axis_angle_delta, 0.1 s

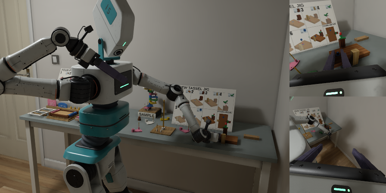R 217 -214 1270, 61 52 -60, 66 -75 3, 128. L 577 435 834, 30 92 -27, 95 -31 0, 23. Base. Camera 651 -1123 1435, -32 92 -24, 94 34 1

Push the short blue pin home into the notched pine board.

right position: 0.0 0.0 0.0
left position: -0.1 -0.3 0.8; rotation: -0.92 0.39 -0.07 0.4
base: 0.0 0.0 0.0
